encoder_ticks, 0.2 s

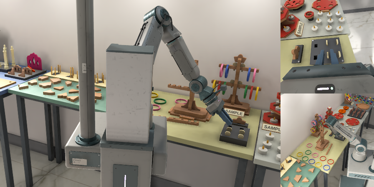R joints 6 53 -43 125 -95 12 -9, 296 -424 77, -24 -69 -68, -94 34 0, 19. Torso joints 512. Base. Camera -1018 -86 692, 93 6 -36, 8 -100 4
2121,2646,1556,3473,971,2189,1941,19,512,0,0,2048

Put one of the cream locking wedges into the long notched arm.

2139,2660,1581,3469,898,2203,2019,19,512,0,0,2048
